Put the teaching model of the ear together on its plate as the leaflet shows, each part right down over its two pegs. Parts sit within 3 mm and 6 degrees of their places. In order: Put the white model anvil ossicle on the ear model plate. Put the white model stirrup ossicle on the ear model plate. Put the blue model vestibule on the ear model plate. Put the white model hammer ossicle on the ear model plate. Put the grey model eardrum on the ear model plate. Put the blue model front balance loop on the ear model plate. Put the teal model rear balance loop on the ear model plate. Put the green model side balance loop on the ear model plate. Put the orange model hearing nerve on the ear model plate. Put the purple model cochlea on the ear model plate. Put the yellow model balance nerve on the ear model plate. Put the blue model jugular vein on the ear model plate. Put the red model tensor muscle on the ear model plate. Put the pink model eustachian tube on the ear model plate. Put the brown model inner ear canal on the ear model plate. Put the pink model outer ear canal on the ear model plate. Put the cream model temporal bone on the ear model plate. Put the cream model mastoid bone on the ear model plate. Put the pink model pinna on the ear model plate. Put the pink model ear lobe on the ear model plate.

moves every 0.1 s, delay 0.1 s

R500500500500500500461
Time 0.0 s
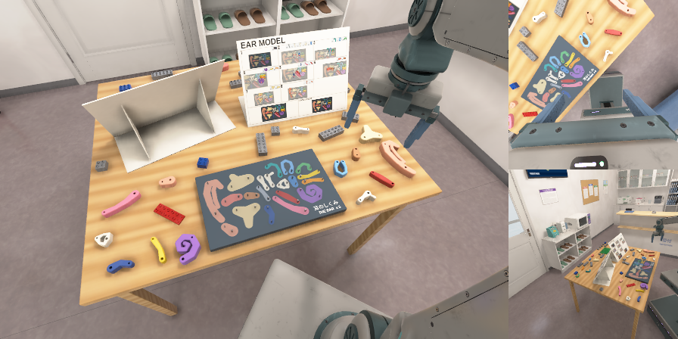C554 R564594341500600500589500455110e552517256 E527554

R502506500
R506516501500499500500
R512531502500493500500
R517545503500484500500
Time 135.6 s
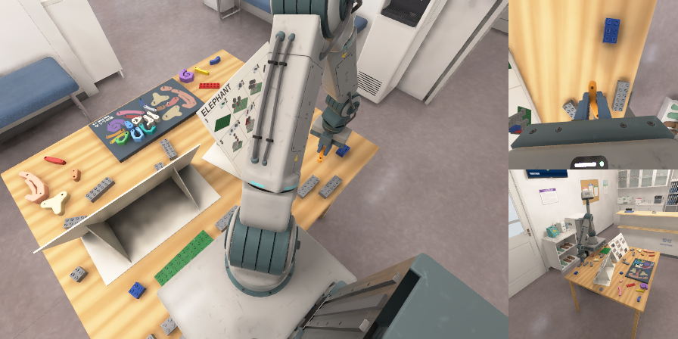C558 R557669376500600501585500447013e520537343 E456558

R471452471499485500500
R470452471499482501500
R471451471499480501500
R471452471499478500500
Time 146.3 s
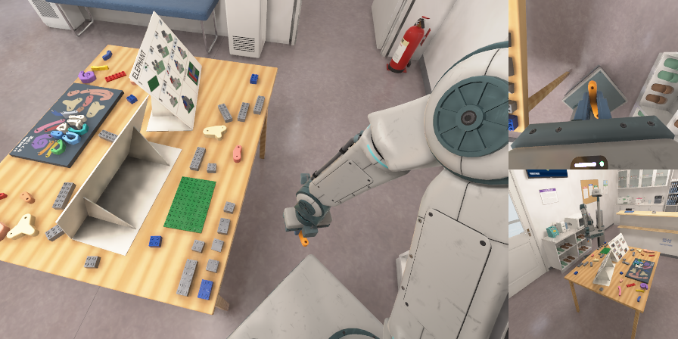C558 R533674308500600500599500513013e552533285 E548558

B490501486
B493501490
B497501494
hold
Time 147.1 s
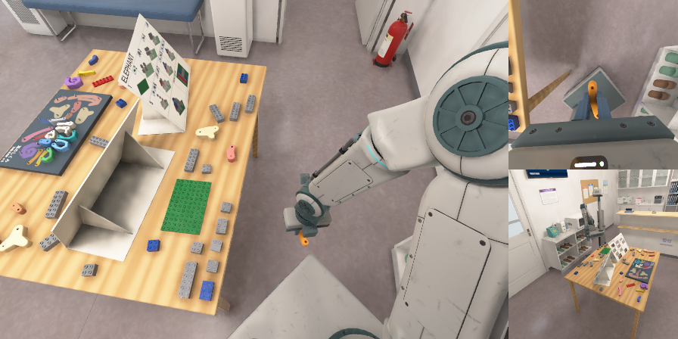C558 R533674308500600500599500513013e552533284 E548558

B490500494
B486500494
B482500494
B479500494
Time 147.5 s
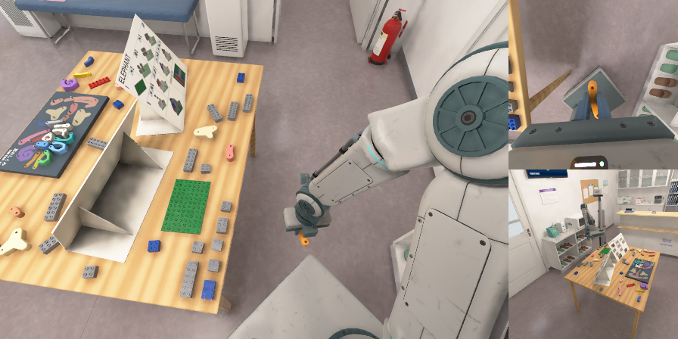C558 R533674308500600500599500513013e552533284 E548558

B476500492
B473500491
B469500489
B465500488
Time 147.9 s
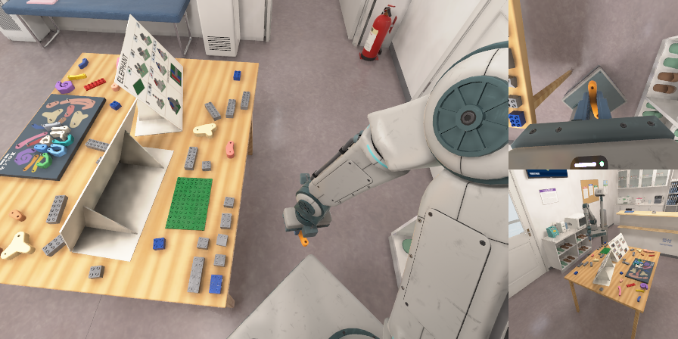C558 R533674308500600500599500513013e552533284 E548558

B462500485
B459500483
B457500480
B454500478
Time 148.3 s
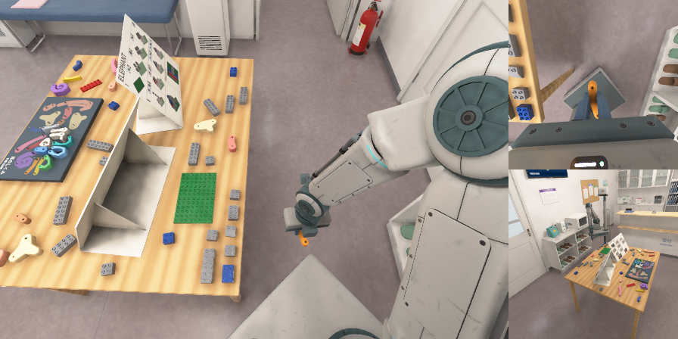C558 R533674308500600500599500513013e552533284 E548558

B450500475
B447500473
B445500470
B443500467
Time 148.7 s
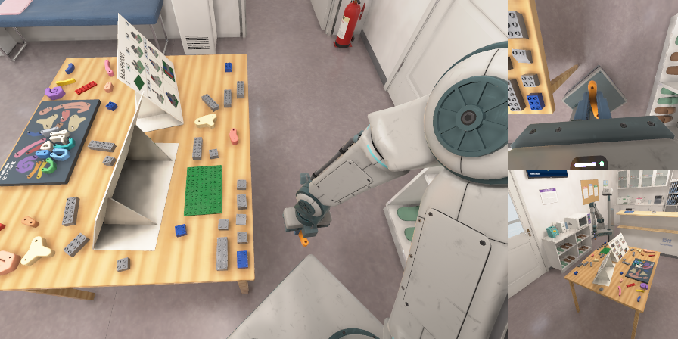C558 R533674308500600500599500513013e552533284 E548558

R501500500 B440501465
B438501463
B436501462
B434502461
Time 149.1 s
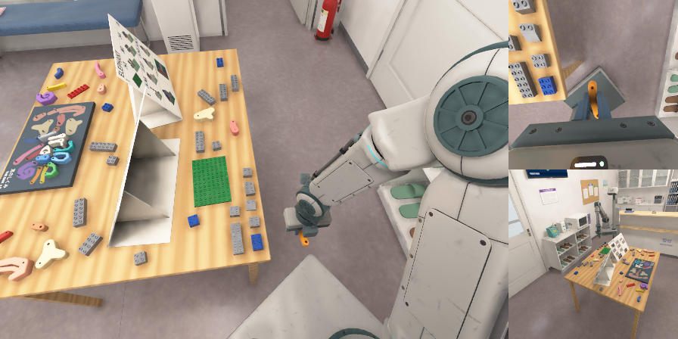C558 R533674308500600500599500513013e552533284 E548558

B432502460
B431502460
B429502460
B428502458
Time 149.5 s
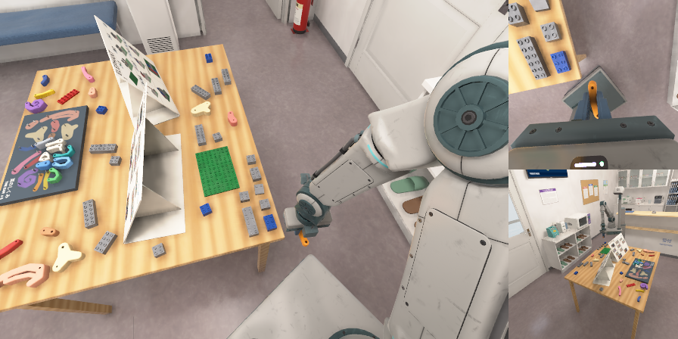C558 R533674308500600500599500513013e552533285 E548558

B427503458
B426503457
B424503457
B424503459
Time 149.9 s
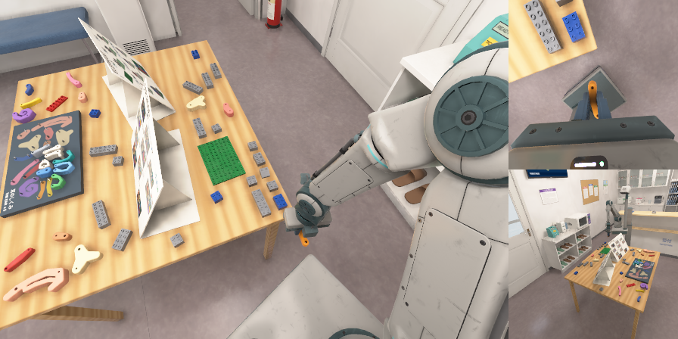C558 R533674308500600500599500513013e552533284 E548558

B424503458
B424503457
B424503457
B424503457
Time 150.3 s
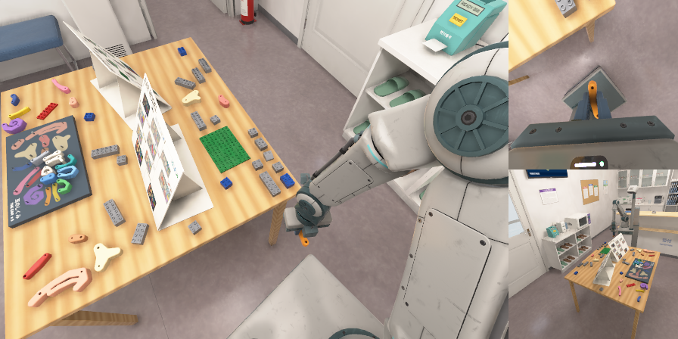C558 R533674308500600500599500513013e552533284 E548558

B424503458
B424503458
B425503458
B426503459
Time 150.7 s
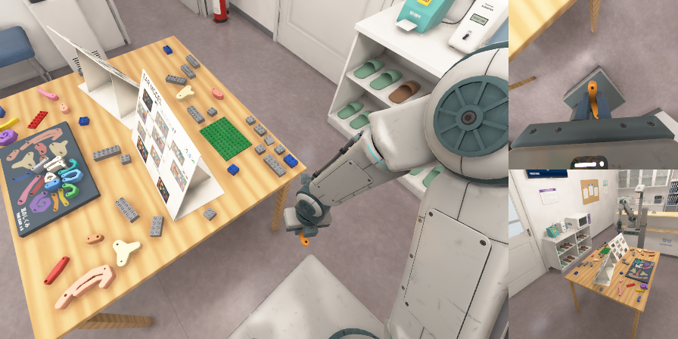C558 R533674308500600500599500513013e552533285 E548558

B427503460
B428503460
B429503461
B431503462
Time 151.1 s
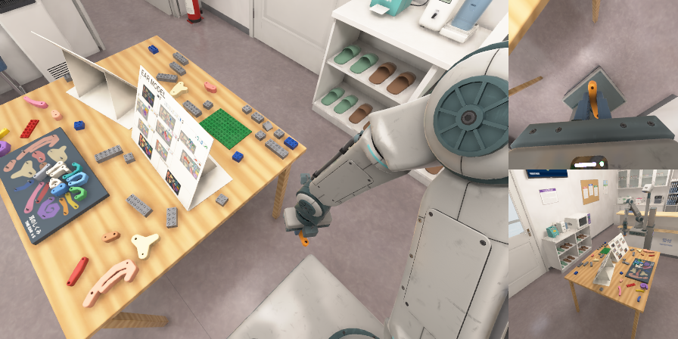C558 R533674308500600500599500513013e552533285 E548558

B433503463
B435503464
B436503466
B438502468
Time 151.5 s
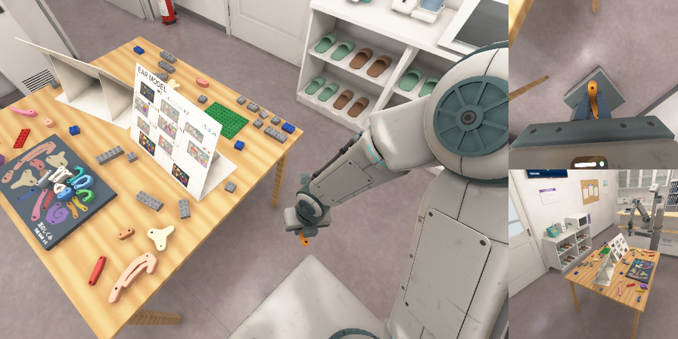C558 R533674308500600500599500513013e552533284 E548558

B441502469
B444502469
B446502469
B448502472
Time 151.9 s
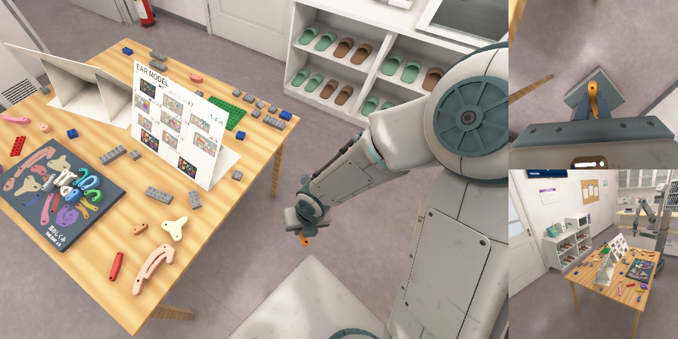C558 R533674308500600500599500513013e552533284 E548558

B451502474
B454502476
R500500500 B457501478
B460501480
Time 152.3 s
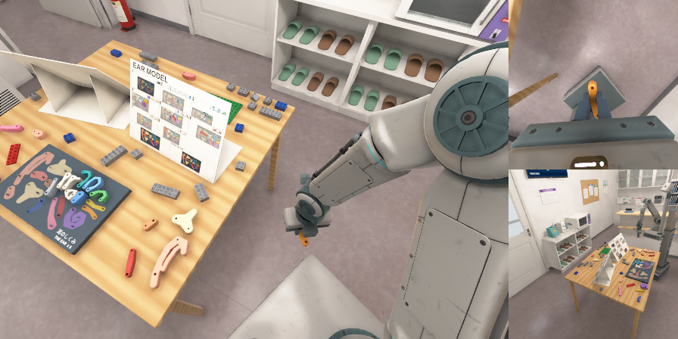C558 R533674308500600500599500513013e552533284 E548558

B464501481
B467501482
B470501485
B473501488
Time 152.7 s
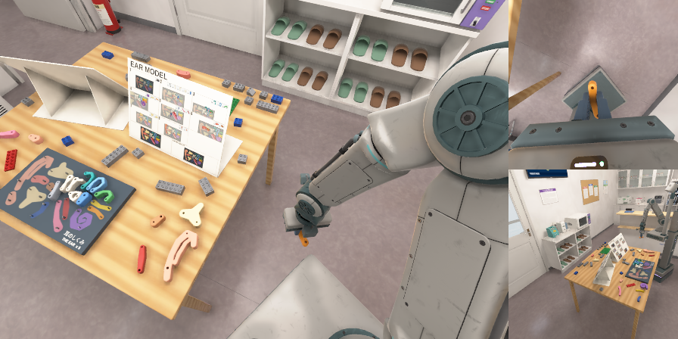C558 R533674308500600500599500513013e552533284 E548558

B477501490
B481500493
B484500494
B487500494
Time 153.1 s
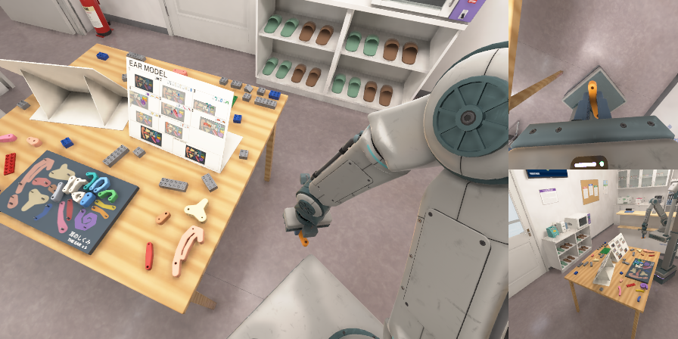C558 R533674308500600500599500513013e552533284 E548558

B491500494
B495500496
hold
hold
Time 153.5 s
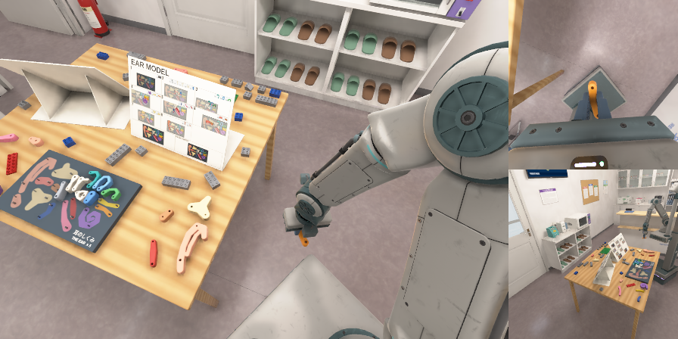C558 R533674308500600500599500513013e552533284 E548558

B500500500
B498500498
B493500493
B486500486
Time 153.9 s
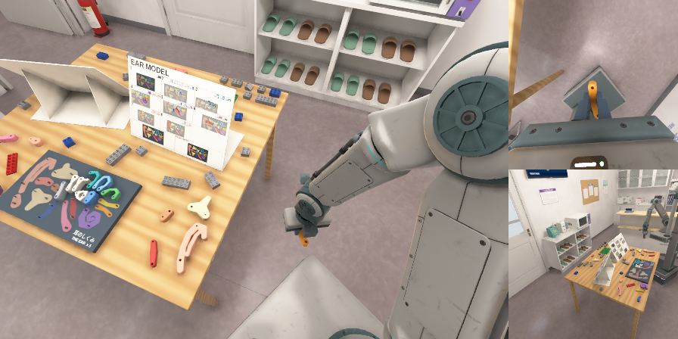C558 R533674308500600500599500513013e552533284 E548558

B480500480
B474501475
B468501469
B462501464
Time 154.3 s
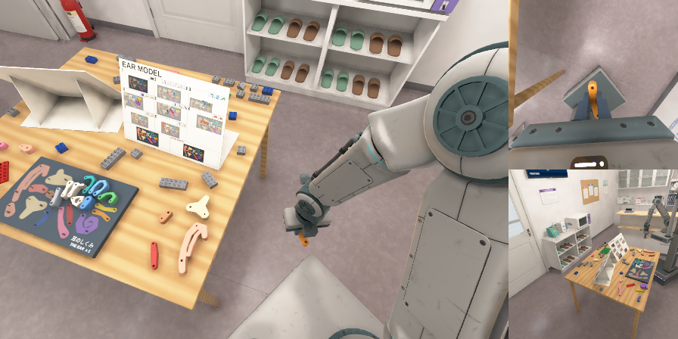C558 R533674308500600500599500513013e552533284 E548558

B457501459
R500500500 B452502452
R501500500 B447502446
B443503441
